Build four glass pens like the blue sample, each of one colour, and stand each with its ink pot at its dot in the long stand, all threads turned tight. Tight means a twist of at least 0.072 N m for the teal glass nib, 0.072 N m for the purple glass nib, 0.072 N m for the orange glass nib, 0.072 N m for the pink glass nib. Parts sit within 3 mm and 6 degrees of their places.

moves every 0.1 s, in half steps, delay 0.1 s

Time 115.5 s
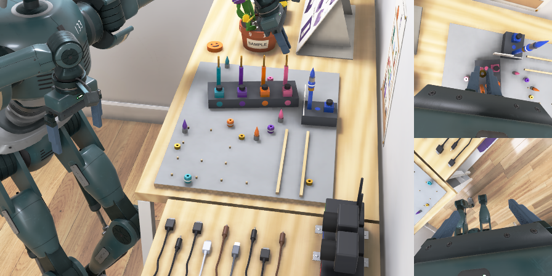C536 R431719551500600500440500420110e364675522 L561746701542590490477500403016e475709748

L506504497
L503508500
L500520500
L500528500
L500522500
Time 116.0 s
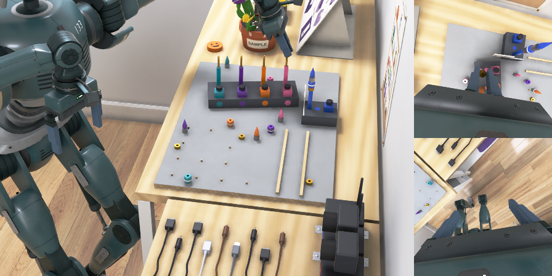C536 R431719551500600500440500420110e364675522 L562750700542590490477500403016e476708747

hold
hold
hold
L500506500
L500514500
L500522500
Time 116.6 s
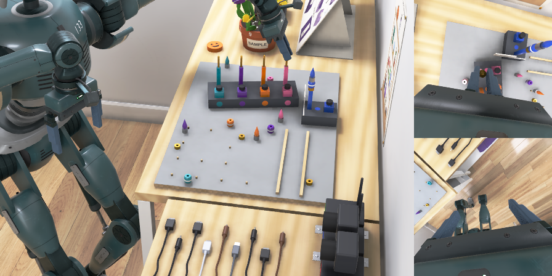C536 R431719551500600500440500420110e364675522 L562752700542590490477500403016e476709748

L500526500
L499522501
L497514500
L499506499
hold
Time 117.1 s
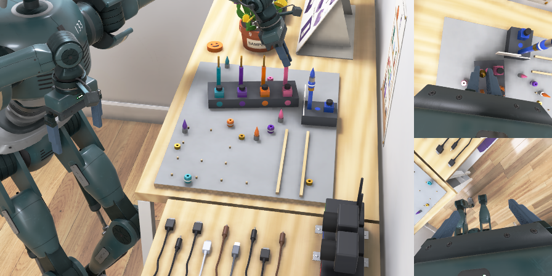C536 R431719552500600500440500420110e364675522 L562757700542590490477500403016e476709748

hold
L500504500500500500512
hold
hold
hold
hold
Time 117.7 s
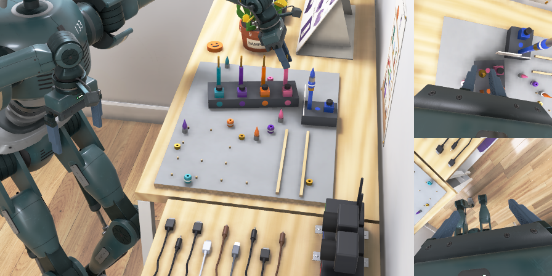C536 R431719551500600500440500420110e364675522 L562758700543590490477500403028e476709748

hold
L500476500
L499454499501498501503
L488440489502496504500
L474442475502492507500
L450464457502488510500
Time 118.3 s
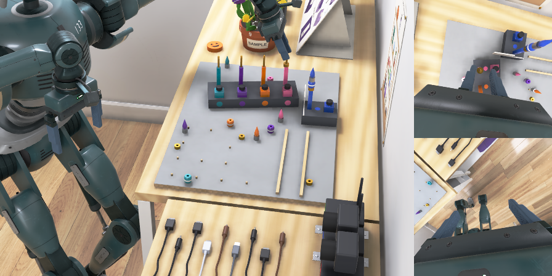C536 R431719552500600500440500420110e364675522 L560748699541591491479500402031e477708747

L428494439503486511500
L418518430502486513500
L416530428502486513500
L416536431500486514500
L416538428500484514500
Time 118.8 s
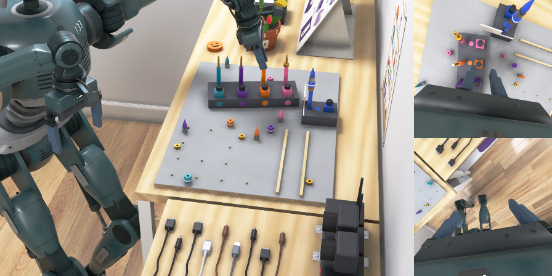C536 R431719551500600500440500420110e364675522 L540749682532595498492500400031e480707745

L414540428500484514500
Re499500499 L418536430500486514500e536488465
L416536428500486514500e541484457
L418534430499484513500e543484450
L415538430497484514500e544490442
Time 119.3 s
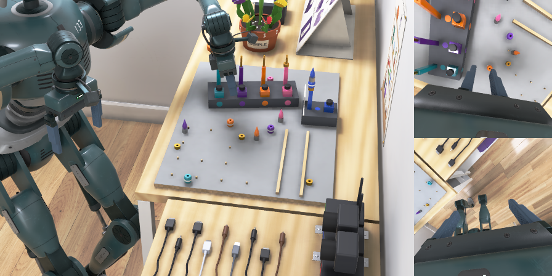C536 R431719552500600500440500420110e364674522 L518760662520598502506501400031e489705736

L416536428497484514500e547496431
L415536427497486514500e546500425
L418534427497486511500e543502420
L418536427497484511500e540506411
L421534430496484513500e533508410
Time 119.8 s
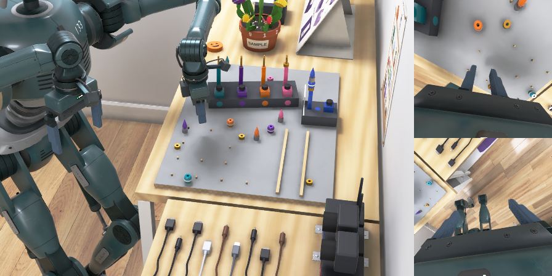C536 R431719552500600500440500420110e364675522 L495770643508600502520501402031e501704717

L431532439496488513500
L445532453496490510500
L468524472497492506500
L488512489
L497506497
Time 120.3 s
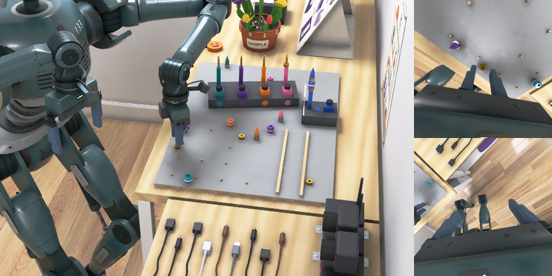C536 R431719551500600500440500420110e364675522 L481777630500600500529500404031e507707699

hold
hold
hold
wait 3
L503510500
L504522501
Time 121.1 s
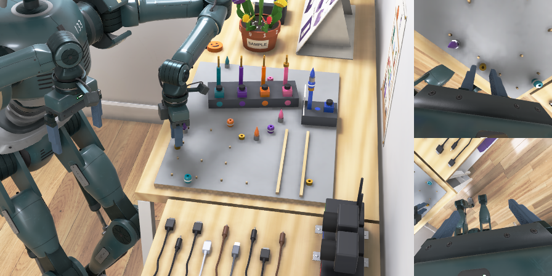C536 R431719551500600500440500420110e364675522 L480778630500600500529500404031e508707699

L501524501
L499520501
hold
L500504500
hold
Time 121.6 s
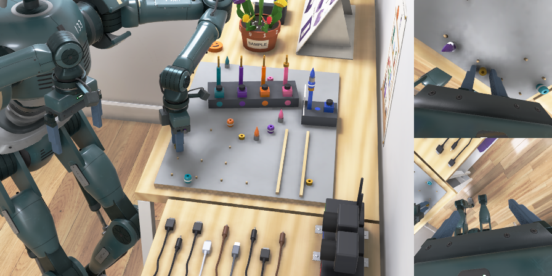C536 R431719551500600500440500420110e364675522 L481783630500600500529500404031e508710698

L500500500500500500469
hold
hold
hold
hold
hold
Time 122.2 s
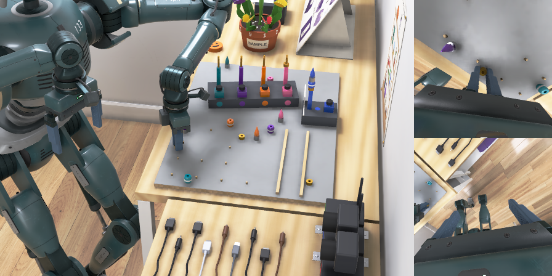C536 R431719552500600500440500420110e364675522 L481783630500600500529500404015e508710698

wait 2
L500484500
L504468504
L522456524500504500500
L541452544500506500500
L555456564500508500500
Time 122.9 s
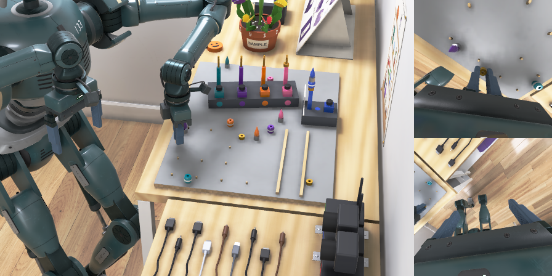C536 R431719551500600500440500420110e364675522 L483777632500600500528500404015e507707702

L562462574500508500500
L565466576501508501500
L568468576501508501500
L568466576500508500500
L567466578501508499500
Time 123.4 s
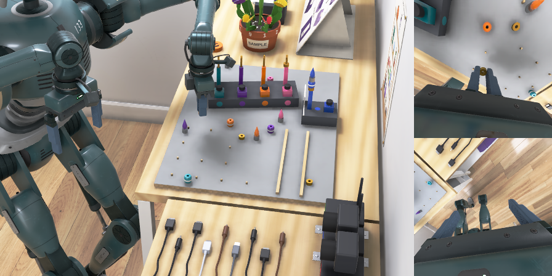C536 R431719551500600500440500420110e364675522 L499766651499600500521500402015e496705727

L567466578501508499500
L568468576500508500500
L568466576500508500500
L570466578501510499500
L570466578501510499500
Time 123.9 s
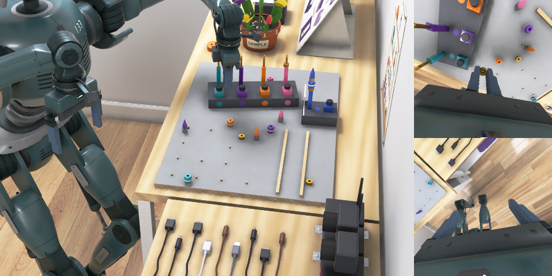C536 R431719552500600500440500420110e364675522 L520756675499600500513500401015e483706742

L568466576501508499500
L568466576500508500500
L565470574500508500500
L554480560501506499500
L541490544501506499500
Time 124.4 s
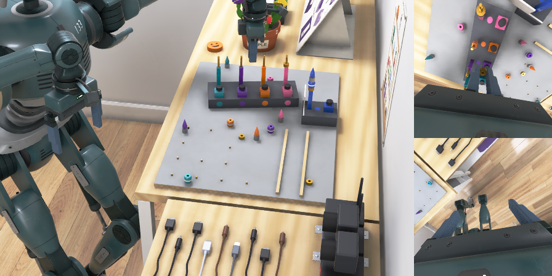C536 R431719552500600500440500420110e364675522 L536748693499600499506499400015e481706744

L522498524
L509502508
hold
L500502500
hold
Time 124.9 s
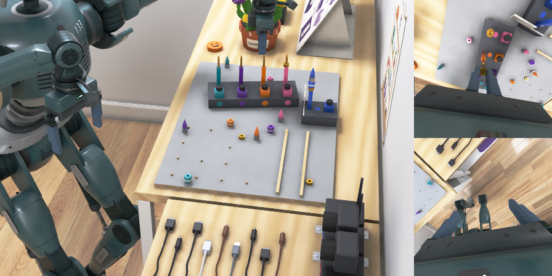C536 R431719551500600500440500420110e364675522 L541747700500600500504500400015e482706743

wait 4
L506500500
L510500501
L510502501
L508502500
L506504500
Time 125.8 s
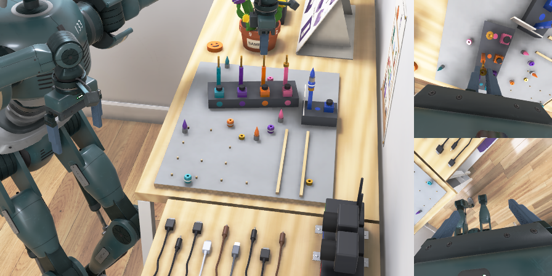C536 R431719551500600500440500420110e364675522 L543747700500600500504500400015e482706743

L503510500
L500522500
L499530501
L499522501
hold
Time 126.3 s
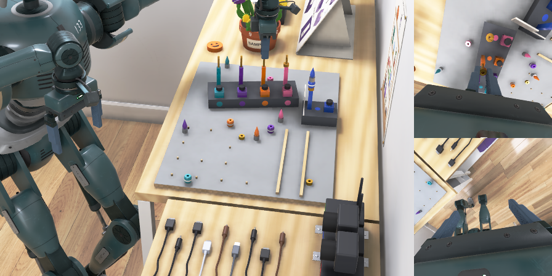C536 R431719552500600500440500420110e364675522 L544751700500600500504500400015e482706743

hold
hold
L501508501500500508500
L500508500499500516500
L500508500492500506500
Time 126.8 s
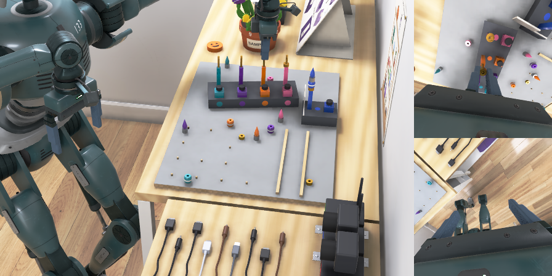C536 R431719551500600500440500420110e364675522 L544751700495600499504500400015e484706741

L499508501487500490500
L499508501497500480500
L499508501512500481500
L500508500521500498500
L501508501519498512500
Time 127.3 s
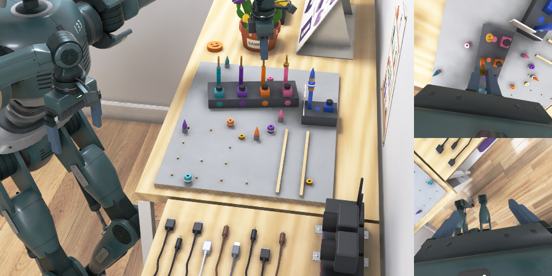C536 R431719551500600500440500420110e364675522 L543752700506600501503500400015e480707745

L503502500503498511500
L500498500489500503500
hold
L500500500496500499500
hold
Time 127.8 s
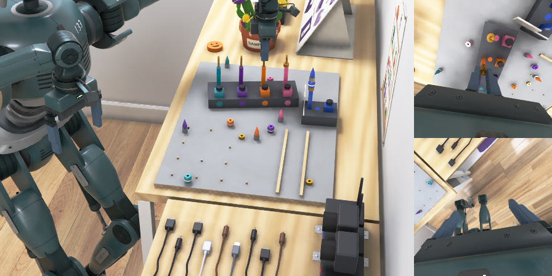C536 R431719552500600500440500420110e364675522 L544753700500600500504500400015e482707743

hold
L499506501
L499514501
L500522500
L501526499
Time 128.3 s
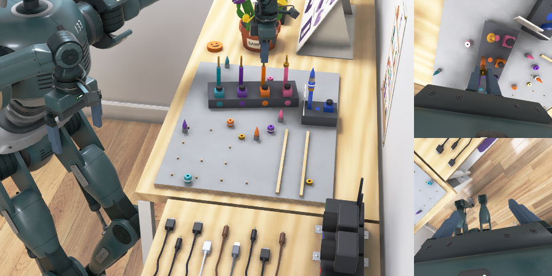C536 R431719552500600500440500420110e364675522 L544755700500600500504500400015e482707743

L500522500
L500516500
hold
hold
hold
L500500500499500501513
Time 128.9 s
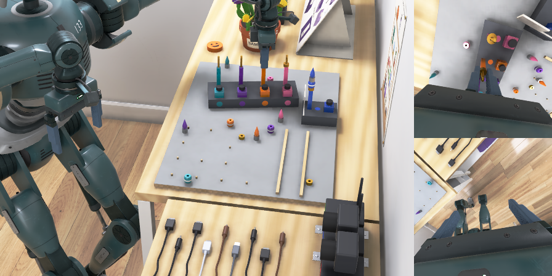C536 R431719551500600500440500420110e364675522 L544759700500600500504500400015e482707743

hold
hold
hold
hold
hold
L500480500
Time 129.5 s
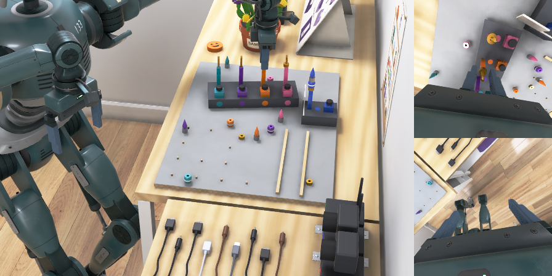C536 R431719552500600500440500420110e364675522 L544759700500600500504500400028e482707743

L500456497501500499503
L497436489501504499500
L492430473500508497500
L485458447500508494500
L477492420500508494500
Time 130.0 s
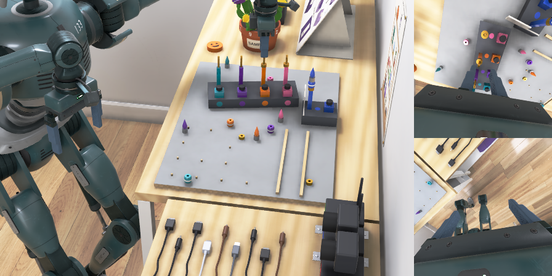C536 R431719552500600500440500420110e364675522 L543745696502600500500500400031e483706742

L474526409501510496500
L472546404500512494500
L471558406498512493500
Re500500500 L471560409497510494500e529500467
L471562409498510496500e533500460
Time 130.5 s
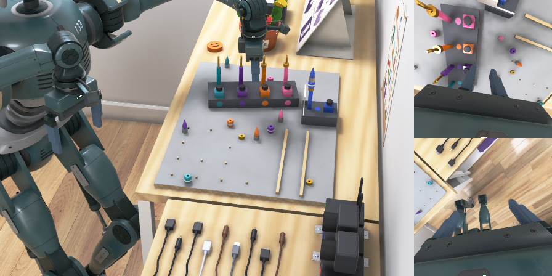C536 R431719552500600500440500420110e364675522 L535755671508600500491500400031e490706736

L474558411500512494500e534504453
L473562410498512493500
L474560411498510493500
L477554423497510494500
L482548441498508496500
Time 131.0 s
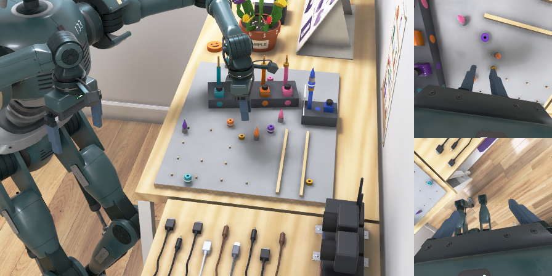C536 R431719552500600500440500420110e364675522 L528771647513599498481501402031e499708722

L489532468
L497516486499502499500
L500506497
hold
hold
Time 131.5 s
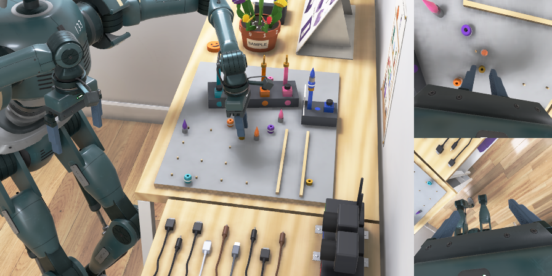C536 R431719552500600500440500420110e364675522 L526777641514599497478500402031e502711715

hold
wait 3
L500510500
L501522501
L501524501
L500520500
